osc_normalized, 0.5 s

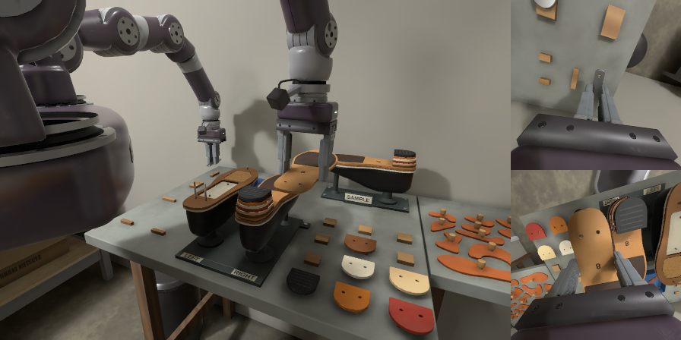R 433 -98 198, -2 1 -100, -47 88 1, 65. L 495 473 65, 0 0 -100, -60 80 0, 15. Base. Camera 107 -452 359, 50 80 -32, 85 -53 -1

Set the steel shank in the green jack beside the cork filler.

[0.000, 0.000, 0.000, 0.000, 0.000, 0.000, -0.17, -0.226, -0.580, 0.380, -0.008, 0.002, -0.068, 1.00, 0.000, 0.000, 0.000]
